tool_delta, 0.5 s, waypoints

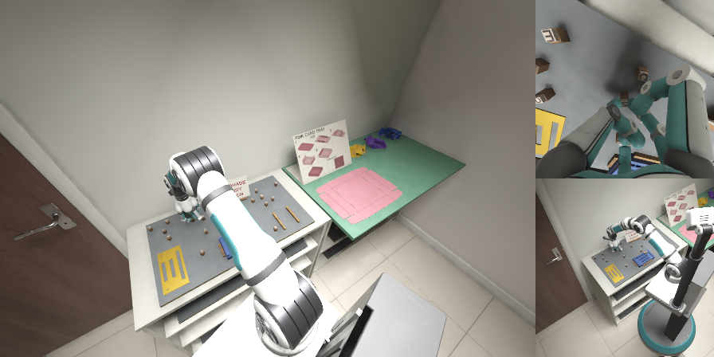R -376 809 602, 0 100 0, 100 0 3, 28, tips 0 28 100, 25 -8 109, 8 8 146, -16 22 108, -11 -5 146. Base. Camera 854, 0 67 74, 100 0 0

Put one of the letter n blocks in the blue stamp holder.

R499503476500500494485i500501501m493495495r500500500l507504496 B500500500
